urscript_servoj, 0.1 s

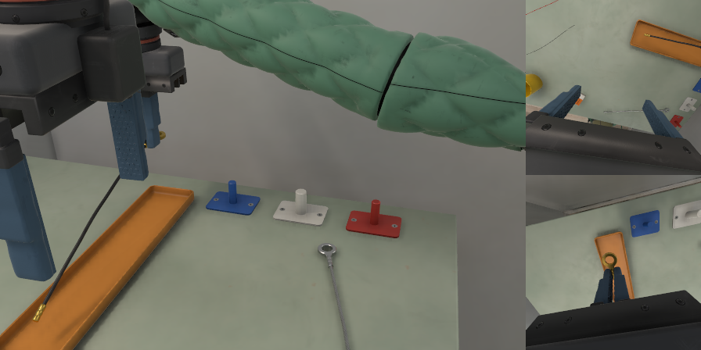R joints 29 -8 14 80 -13 -105 80, 849 -280 124, 0 1 -100, -100 4 0, 5. L joints 66 32 -87 102 68 -85 70, 719 48 227, 0 0 -100, 0 -100 0, 110. Torso joints 944. Camera 535 299 397, 23 -86 -46, -97 -24 -2
servoj([0.4979, -0.1332, 0.2515, 1.3945, -0.2322, -1.8412, 1.3878]) # right
rq_move(243) # right
servoj([1.1560, 0.5664, -1.5190, 1.7827, 1.1846, -1.4750, 1.2249]) # left
rq_move(0) # left
set_torso([0.944])

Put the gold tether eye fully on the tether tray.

servoj([0.4914, -0.1316, 0.2516, 1.3726, -0.2337, -1.8068, 1.3913]) # right
rq_move(255) # right
